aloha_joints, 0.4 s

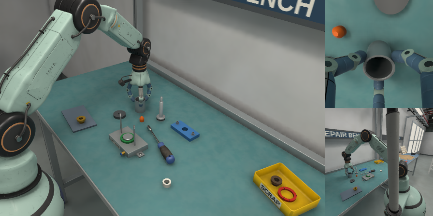R joints -15 38 84 -3 50 -41, 540 149 916, 0 0 -100, 54 84 0, 44, tips 0 -30 147, 26 15 147, -26 15 147. Torso joints 278. Base. Camera -123 -710 1591, 57 61 -55, 74 -67 3
[-0.264, 0.666, 1.465, -0.048, 0.881, -0.710, 0.31, 0.000, -0.030, 0.147, 0.026, 0.015, 0.147, -0.026, 0.015, 0.147, 0.278, 0.000, 0.000, 0.000]

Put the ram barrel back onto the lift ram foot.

[-0.263, 0.644, 1.466, -0.047, 0.902, -0.713, 0.19, 0.000, -0.008, 0.137, 0.000, 0.000, 0.132, 0.000, 0.000, 0.132, 0.278, 0.000, 0.000, 0.000]
